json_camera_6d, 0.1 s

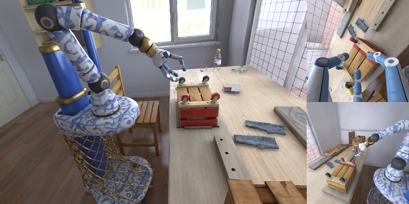R 119 -133 758, 77 59 25, -63 63 44, 51, tips 0 -33 147, 29 17 146, -30 17 147. Base. Camera 1333, -10 -87 -48
{"arm": {"position": [0.119, -0.133, 0.758], "rotation": [-0.104, 0.499, -0.860, -0.633, 0.634, 0.444], "gripper": 0.051, "thumb": [0.000, -0.033, 0.147], "index": [0.029, 0.017, 0.146], "middle": [-0.030, 0.017, 0.147]}, "base": [0.000, 0.000, 0.000]}

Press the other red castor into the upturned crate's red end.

{"done": true}
